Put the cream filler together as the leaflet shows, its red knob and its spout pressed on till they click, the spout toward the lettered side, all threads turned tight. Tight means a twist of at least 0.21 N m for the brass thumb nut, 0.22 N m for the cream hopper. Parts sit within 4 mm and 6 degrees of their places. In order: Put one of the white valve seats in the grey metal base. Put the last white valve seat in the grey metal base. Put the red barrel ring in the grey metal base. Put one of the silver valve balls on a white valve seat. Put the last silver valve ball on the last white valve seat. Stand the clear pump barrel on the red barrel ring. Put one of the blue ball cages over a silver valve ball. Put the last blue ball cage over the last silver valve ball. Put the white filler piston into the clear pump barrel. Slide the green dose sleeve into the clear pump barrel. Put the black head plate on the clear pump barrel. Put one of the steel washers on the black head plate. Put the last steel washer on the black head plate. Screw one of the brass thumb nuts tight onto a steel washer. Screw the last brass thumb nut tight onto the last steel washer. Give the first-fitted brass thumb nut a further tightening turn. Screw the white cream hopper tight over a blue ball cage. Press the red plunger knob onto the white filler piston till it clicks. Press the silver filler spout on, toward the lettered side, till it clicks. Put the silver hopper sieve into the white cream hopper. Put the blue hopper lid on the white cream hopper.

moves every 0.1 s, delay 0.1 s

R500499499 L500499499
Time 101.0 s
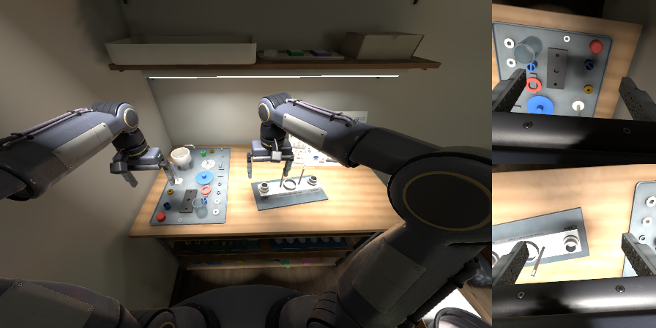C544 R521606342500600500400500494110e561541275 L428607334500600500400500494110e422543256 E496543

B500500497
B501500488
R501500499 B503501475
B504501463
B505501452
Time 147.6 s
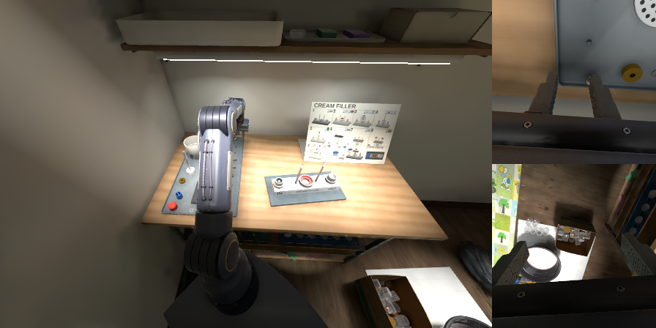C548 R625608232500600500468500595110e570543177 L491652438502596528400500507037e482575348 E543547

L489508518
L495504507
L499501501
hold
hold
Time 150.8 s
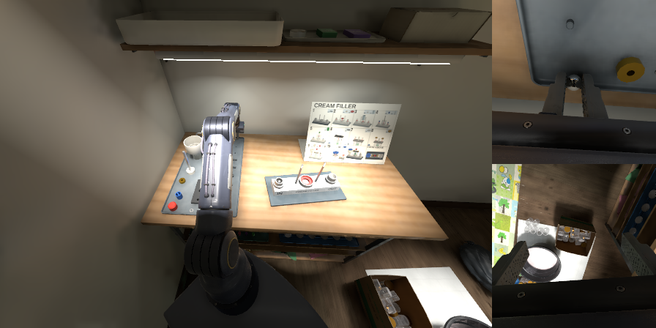C548 R625608231500600500468500595110e570543177 L488659444501596530400500506018e483579350 E543547

L533478475500497500500
L539479471500494500500
L542481469500492500500
L541482469500491500500
L541483470500490500500
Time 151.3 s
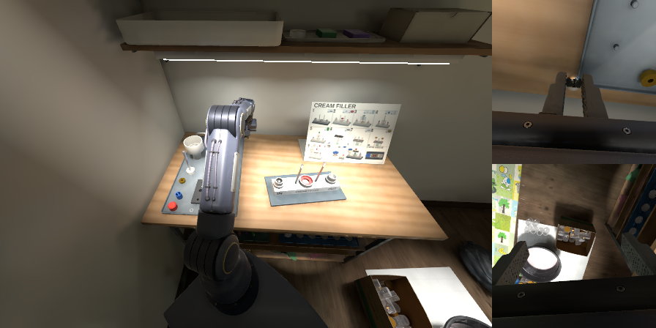C548 R625608232500600500468500595110e570543177 L507649430499595530400500497018e492565340 E543547

L541482470500490500500
L541481470499490500500
L541479470499490500500
L540480472500490500500
L542480471500490500500
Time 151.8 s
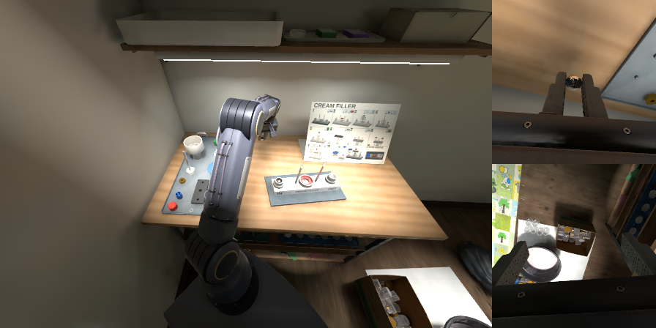C548 R625608232500600500468500595110e570543177 L528639415494596529402500479018e503557329 E543547

L541483470500490500500
L542488468500490500500
L542494466500490500500
L542498466500490500500
L541500466500490500500
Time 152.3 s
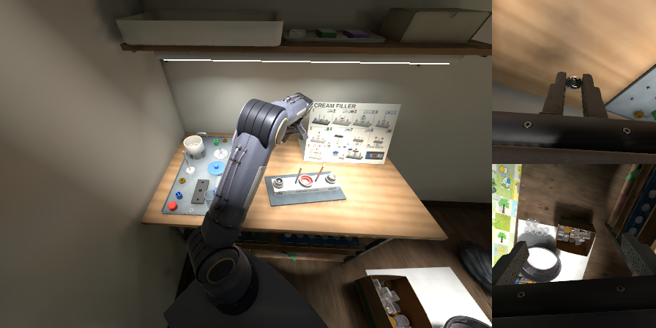C548 R625608232500600500468500595110e569543177 L550633399488595528408500462018e515556320 E543547

L542502464500490500500
L540503465500490499500e523507488
L541504465500490499500e524510489
L540505466500492500500
L541506465499494500500
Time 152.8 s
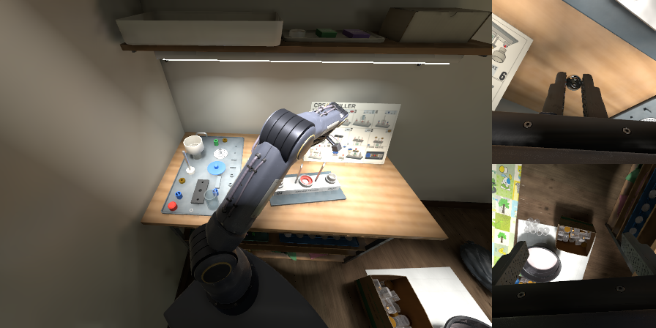C548 R625608232500600500468500595110e569543177 L571635381484595525416500445018e528560313 E543547

L541506465
L539507467500499500500
L538508468
L533509471
L524509479500500499500
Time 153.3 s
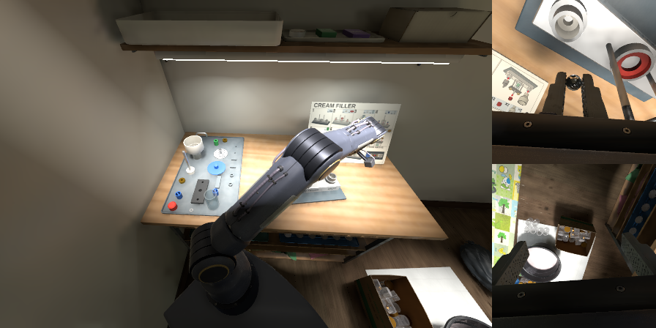C548 R625608232500600500468500595110e569543177 L592639364482595524418500442018e540567306 E543547

L514507487
L506504495
hold
L499499500
hold
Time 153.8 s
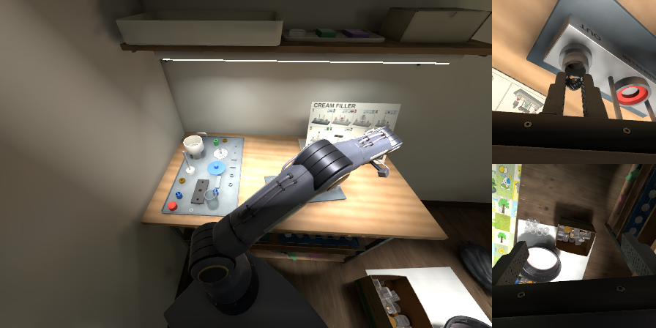C548 R625608232500600500468500595110e569543177 L598641359483596524419500442018e542570305 E543547

hold
hold
L498499501
L497500501
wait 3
L499500499
L499502499
